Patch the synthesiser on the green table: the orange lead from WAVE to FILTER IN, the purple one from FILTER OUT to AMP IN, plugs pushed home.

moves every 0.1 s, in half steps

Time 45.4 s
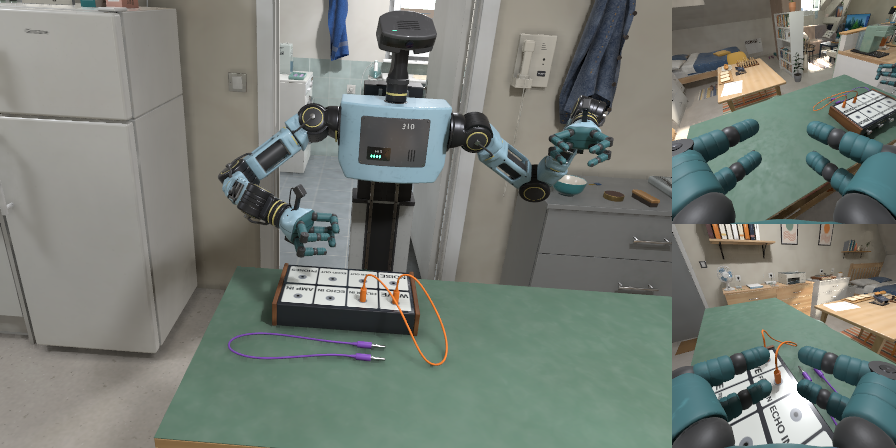C524 R502622493583523449447503415024t519480609i519520609m481520609r481480609e435624592 L645583535460537416412509546040t519527611i519471614m481471614r481529614e659627622

R437480515526534518500 L547560478531462496500t500491497i500509494m500509494r500491494
R434486521526536518500 L549560483531462496500t500497498i500508496m500508496r500492496
R432490525526536518500 L548560489531462496500t500496499i500503498m500503498r500497498
R429492528526536518500 L547560495533462497500i500504499m500504499r500496499
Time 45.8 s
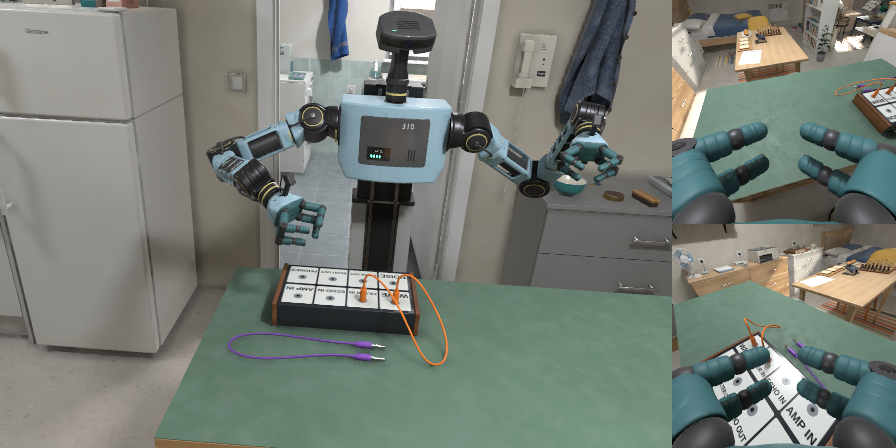C524 R491620496568540438430509429024t519480609i519520609m481520609r481480609e425611599 L653593532479552417404504528027t519521609i519478609m481478609r481522609e660625625

R427494532526536518500 L546560501533462499500t500498499i500503498m500503498r500497498
R424494538528536518500 L546558504531462496500t500499500i500503500m500503500r500497500
R421496543528536518500 L543556508531462496500t500498499i500503498m500503498r500497498e512476516
R421494547528536518500 L542554514531462496500t500500501i500500501m500500501r500500501e512474514
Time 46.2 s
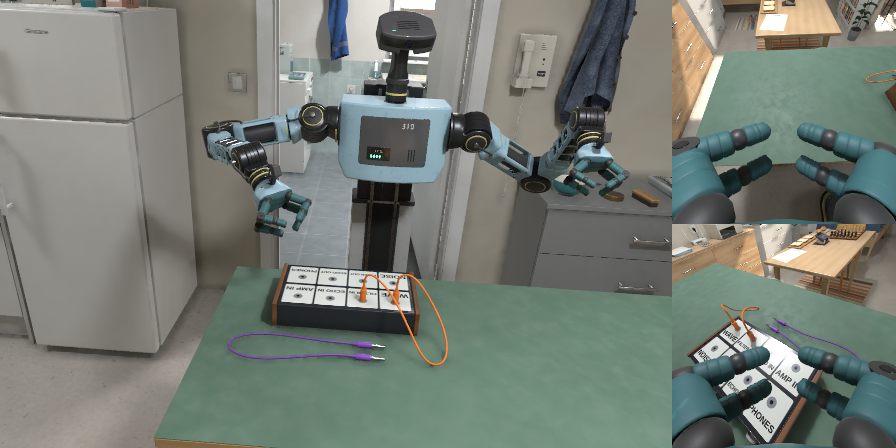C524 R478620502550555433416511446024t519480609i519520609m481520609r481480609e419600606 L661604532496566425400502508021t519518608i519481608m481481608r481519608e662622627

R420494553528536518500 L540552518531462496500i500500501m500500501r500500501
R417494559527536520500 L537550523531462498500
R416492563527536520500 L535550527533462499500
R418492567527534520500 L532546531533462499500
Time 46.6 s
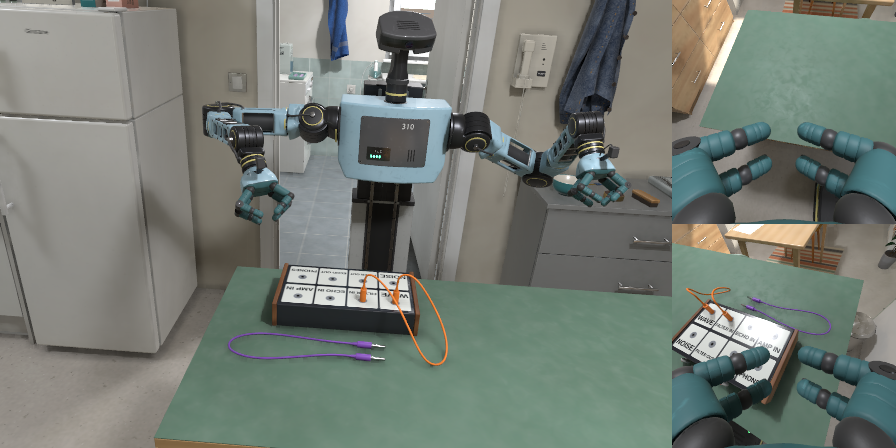C524 R464619511530570435406508466024t519480609i519520609m481520609r481480609e417587616 L667613536511579439401504487022t519519609i519481609m481481609r481519609e663618629

R419490569528534518500 L528544532533464497500
R428490567524530516500 L525540536531464496500
R434488563522528513500 L521536537529466496500
R445488557518524513500 L517530539527468498500
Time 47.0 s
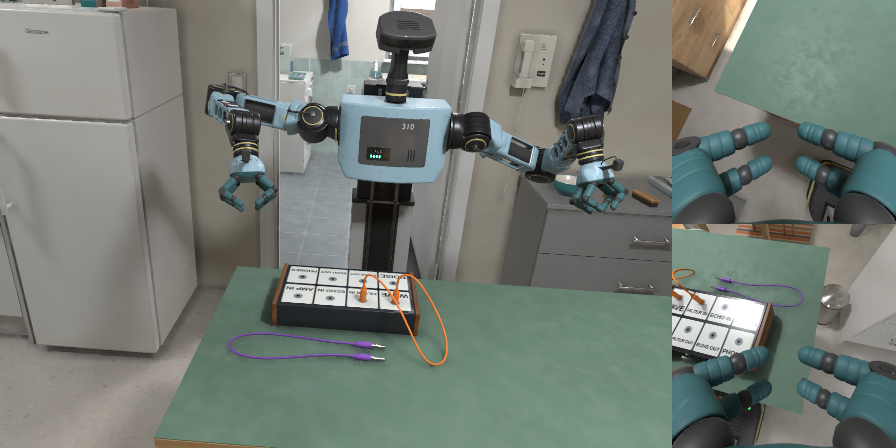C524 R453618521514579440402504482024t519480609i519520609m481520609r481480609e418576625 L671619541522586455405509470022t519519609i519481609m481481609r481519609e665615629

R455490548517520510500 L513526536525472497500
R471494532 L510520530520476499500
R485496518508506503500 L507516525516482498500
L504508517510488499500
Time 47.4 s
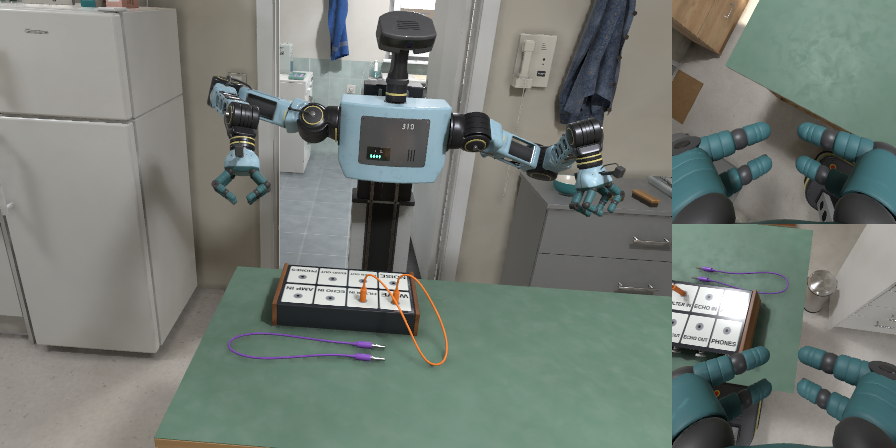C524 R447617527505583445400500491024t519480609i519520609m481520609r481480609e420571629 L674623547529591470411514458022t519519609i519481609m481481609r481519609e666613628

hold
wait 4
R500500502
hold
hold
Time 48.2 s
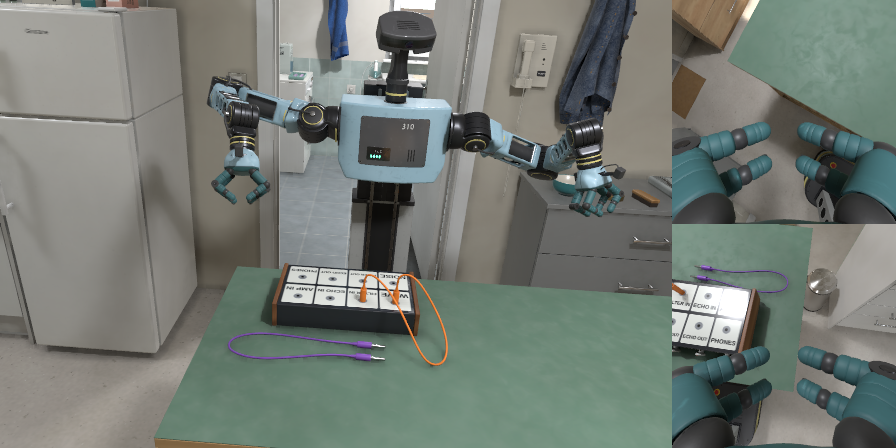C524 R447617527505584446400500491024t519480609i519520609m481520609r481480609e419571629 L674623547529591472411515456022t519519609i519481609m481481609r481519609e666612628

R500500502 B501499497
B502498490
B505495480
B508493469
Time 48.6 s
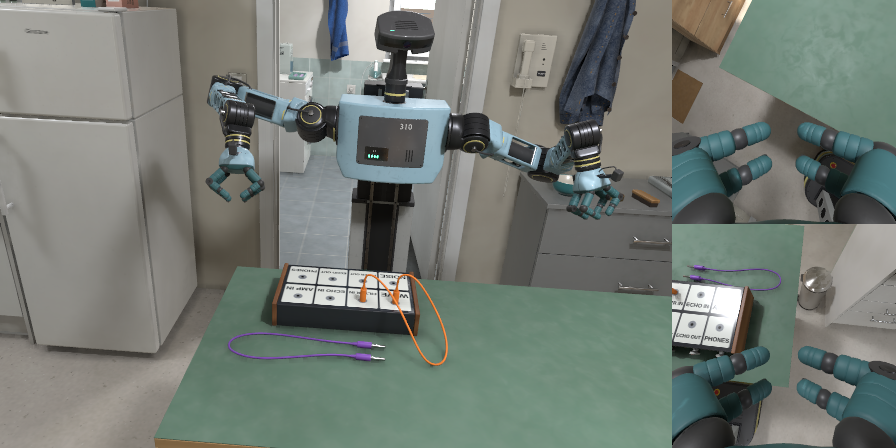C524 R442617530503584445400500495024t519480609i519520609m481520609r481480609e418571632 L669623541528591470409515460022t519519609i519481609m481481609r481519609e665612623

R496502500 B510490459
L496498500 B512488450
B514486443
B515484436
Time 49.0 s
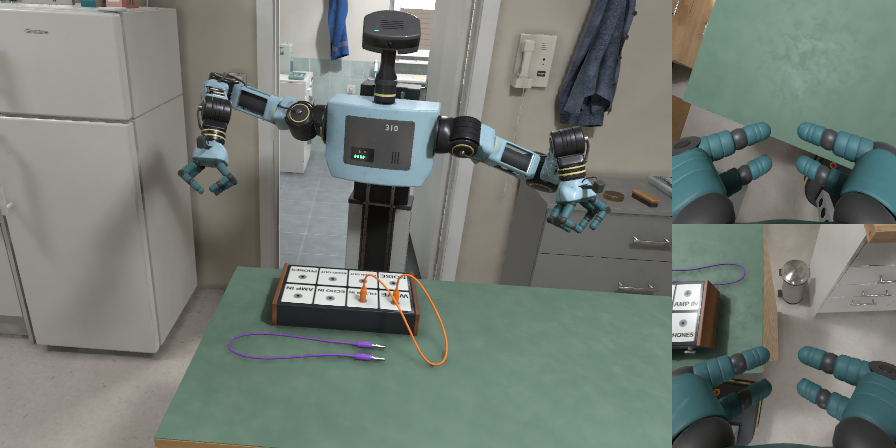C524 R420617543494584446401500511024t519480609i519520609m481520609r481480609e414571646 L646623517523591467404515475022t519519609i519481609m481481609r481519609e656612601

B517482430
B518481425
B518480423
B518480422
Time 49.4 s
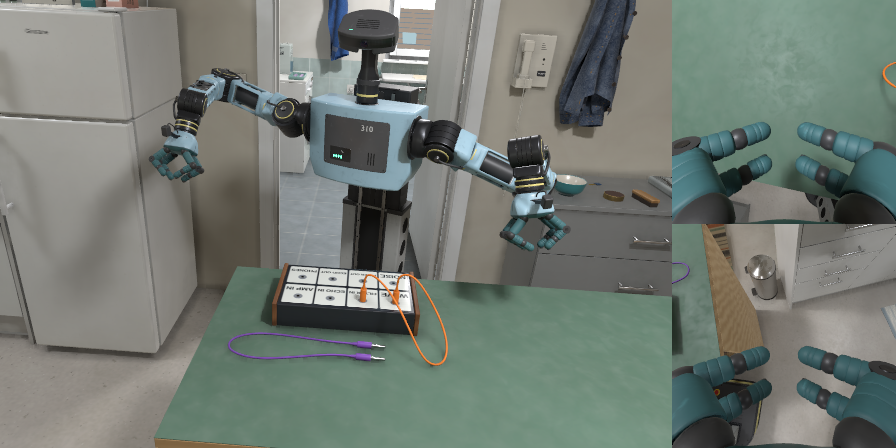C524 R393617567482584448406500534024t519480609i519520609m481520609r481480609e411571669 L607623490515591462401515498022t519519609i519481609m481481609r481519609e637612570

L499498504500500500500 B518481422
B518481424
B517482427
B516483432
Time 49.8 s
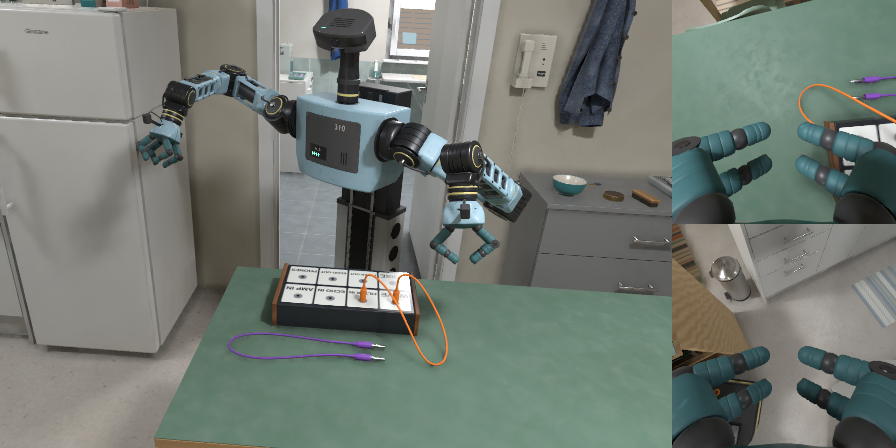C524 R375617593472584453415500552024t519480609i519520609m481520609r481480609e413571692 L569623475507592460403515518022t519519609i519481609m481481609r481519609e611612544

B515484438
B513486446
B511489454
B509491463
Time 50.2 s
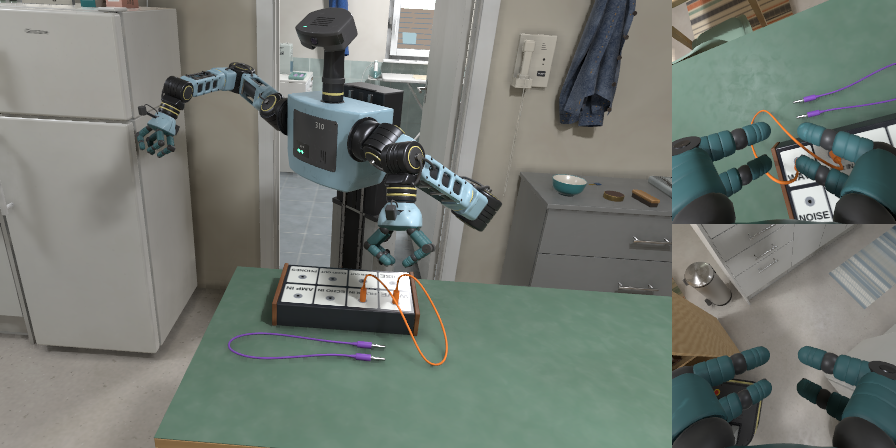C524 R362617620464584459426501567024t519480609i519520609m481520609r481480609e418571708 L531623468500591460408515535022t519519609i519481609m481481609r481519609e588612529

L506500501 B507494473
B504496484
B501499494
hold
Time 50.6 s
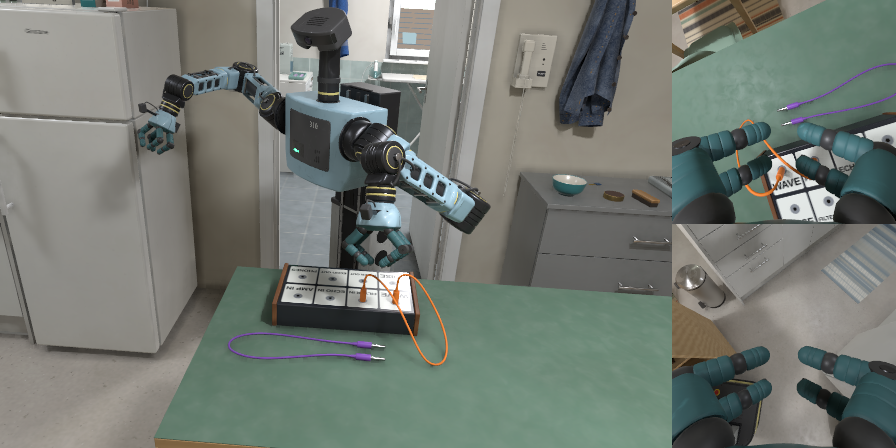C524 R360617626462584461428501570024t519480609i519520609m481520609r481480609e421571713 L523623467498592460409515539022t519519609i519481609m481481609r481519609e580612525

hold
hold
hold
hold
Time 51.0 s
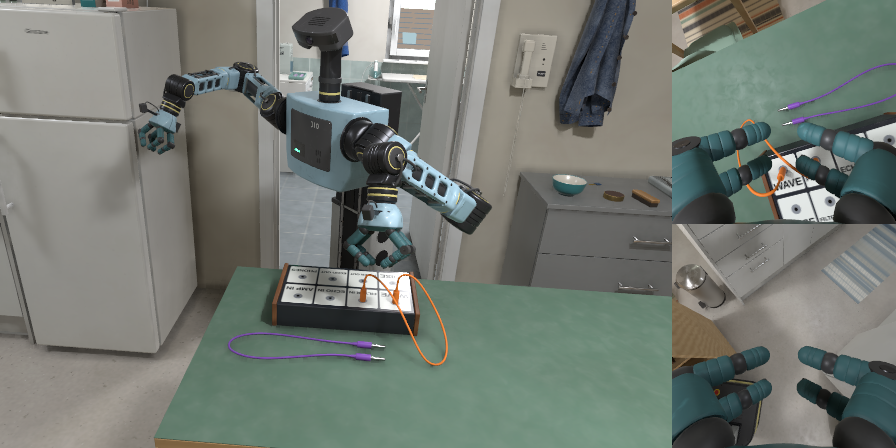C524 R361617625462584461428500570024t519480609i519520609m481520609r481480609e421571713 L524623467498592460409515539022t519519609i519481609m481481609r481519609e580612525

hold
hold
E503501
E519506
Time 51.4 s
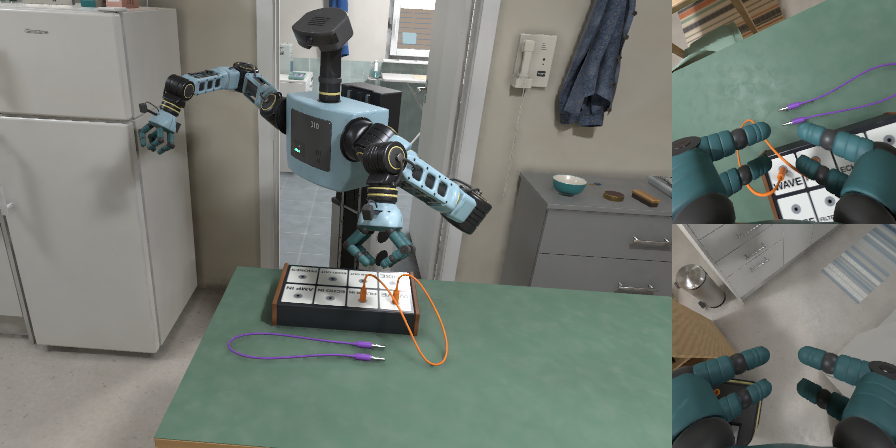C524 R361617625462584461428500570024t519480609i519520609m481520609r481480609e420571713 L524623467498592460409515539022t519519609i519481609m481481609r481519609e580612525

E548514
E582524
E612532
E631538
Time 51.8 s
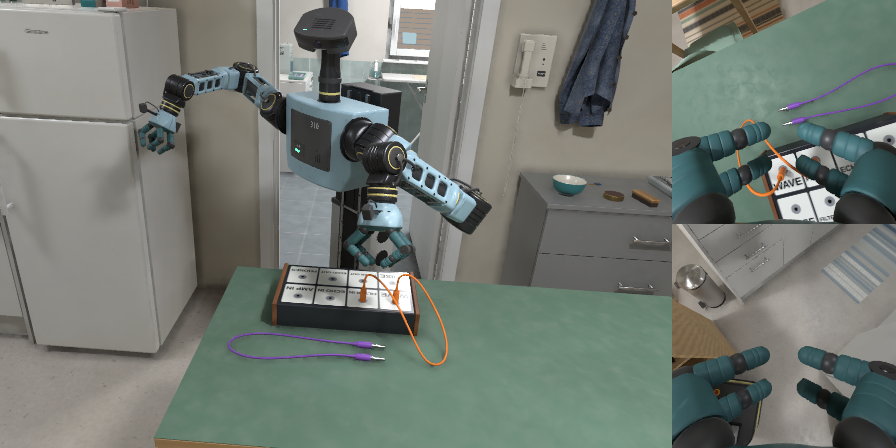C524 R361617625462584461428500570024t519480609i519520609m481520609r481480609e420571713 L524623467498592460409515539022t519519609i519481609m481481609r481519609e580612525

E637540
E628537
E606531
E572521
